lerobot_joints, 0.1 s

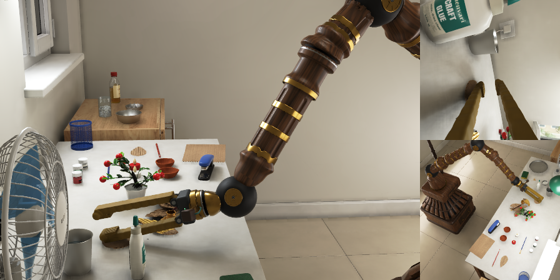R joints -18 53 93 38 -47 70, 1211 228 47, 95 -17 -26, 25 -5 97, 34. Camera 1063 1438 598, -8 -96 -28, -100 8 0
{"j1.pos": -17.7, "j2.pos": 53.5, "j3.pos": 93.5, "j4.pos": 38.3, "j5.pos": -47.2, "j6.pos": 69.5, "grip.pos": 24}

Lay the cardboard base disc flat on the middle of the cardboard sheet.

{"j1.pos": -18.6, "j2.pos": 52.6, "j3.pos": 96.3, "j4.pos": 37.3, "j5.pos": -48.4, "j6.pos": 71.1, "grip.pos": 25}
